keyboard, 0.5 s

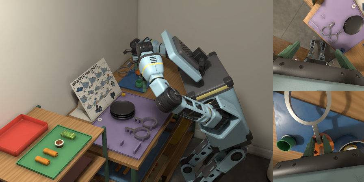R -2 1272 2344, 1 100 0, -8 0 100, 24. L 41 927 1527, 0 100 0, -7 0 100, 110. Base. Camera 2193, 0 54 84, 100 0 0

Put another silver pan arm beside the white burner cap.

R> a3 r22 s58 e3 l1
